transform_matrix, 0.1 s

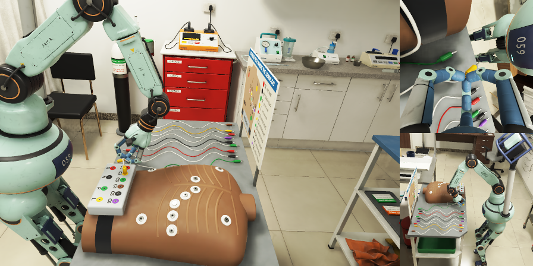R 313 -29 37, -49 -12 -86, -63 74 25, 2, tips 0 -11 132, 8 4 130, -5 4 132. Base. Camera 538 -828 631, 5 86 -50, 100 -2 6
matrix: -0.607 -0.628 -0.487 0.313 -0.666 0.736 -0.121 -0.029 0.435 0.251 -0.865 0.037; gripper: 0.002; thumb: 0.000 -0.011 0.132; index: 0.008 0.004 0.130; middle: -0.005 0.004 0.132
base: 0.000 0.000 0.000

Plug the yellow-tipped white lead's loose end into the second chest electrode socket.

matrix: -0.607 -0.628 -0.487 0.314 -0.665 0.736 -0.121 -0.030 0.435 0.250 -0.865 0.043; gripper: 0.000; thumb: 0.000 -0.008 0.131; index: 0.007 0.004 0.129; middle: -0.002 0.001 0.129
